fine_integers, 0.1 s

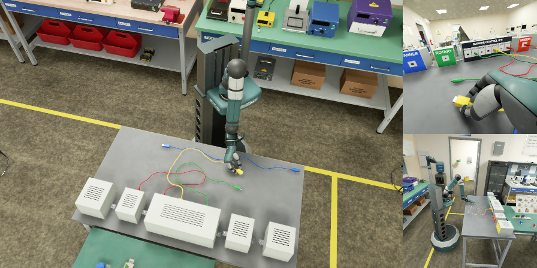R 490 -227 864, 73 17 -67, 23 -97 1, 9, tips 16 30 125, 15 62 126, 7 45 64. Base. Camera 1176 -869 2369, -53 31 -79, 51 86 0
49041,-22708,86355,-27707,-3283,-12384,883,1578,2971,12456,1543,6212,12567,669,4498,6422,0,0,0

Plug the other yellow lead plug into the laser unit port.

49430,-22900,86243,-27061,-2527,-14086,0,1624,3809,12255,1661,5404,12362,666,4498,6410,0,0,0
